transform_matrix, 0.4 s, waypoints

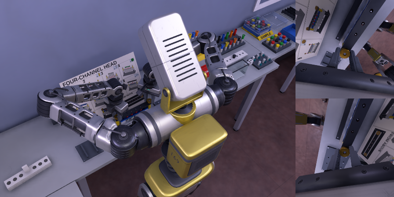R 351 -85 153, 0 0 -100, 82 58 0, 26. L 345 103 152, 0 0 -100, -95 -32 0, 26. Base. Camera -383 428 1216, 54 -37 -76, -53 -84 3
right matrix: -0.578 0.816 0.001 0.351 0.816 0.578 0.000 -0.085 0.000 0.000 -1.000 0.153; gripper: 0.026
left matrix: 0.321 -0.947 -0.001 0.345 -0.947 -0.321 0.000 0.103 -0.001 0.001 -1.000 0.152; gripper: 0.026
base: 0.000 0.000 0.000

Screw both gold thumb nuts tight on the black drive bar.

right matrix: -0.571 0.821 0.001 0.351 0.821 0.571 -0.001 -0.085 -0.001 0.000 -1.000 0.153; gripper: 0.000
left matrix: 0.296 -0.955 -0.001 0.345 -0.955 -0.296 0.000 0.103 -0.001 0.001 -1.000 0.152; gripper: 0.000
